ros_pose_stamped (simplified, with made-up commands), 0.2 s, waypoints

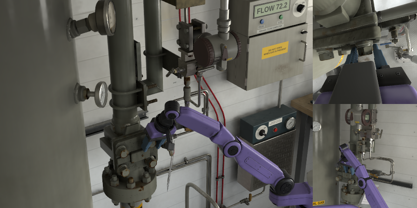R 586 188 1309, 43 -28 -86, -70 -70 -12, 43. Camera 150 1709 2285, 23 -86 -46, -97 -25 -3
pose: {position: {x: 0.5859, y: 0.1884, z: 1.3089}, orientation: {x: 0.885, y: -0.382, z: 0.263, w: 0.045}}
gripper: {position: 0.0428}

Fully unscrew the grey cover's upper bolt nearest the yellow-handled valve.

pose: {position: {x: 0.5870, y: 0.1898, z: 1.3098}, orientation: {x: 0.881, y: -0.386, z: 0.271, w: 0.030}}
